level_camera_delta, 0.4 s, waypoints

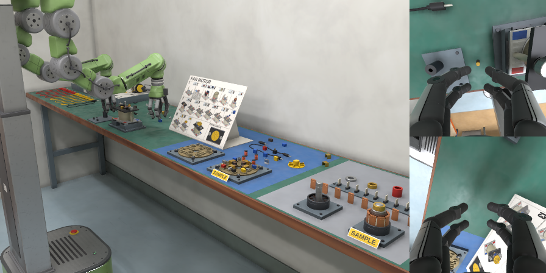R -229 533 2018, 0 100 0, 42 0 91, 33, tips 19 -25 146, 18 25 146, -18 25 147, -18 -25 147. L -530 566 2284, 0 100 0, 48 0 -88, 24, tips 19 20 147, 18 -20 146, -18 -20 147, -18 20 147. Base. Camera 641, 0 30 95, 100 2 0

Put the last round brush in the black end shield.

R500500500500500500501t500500500i500500500m500500500r500500500 L499526495500481500500t500500500i500500500m500501500r500500500 B500500500
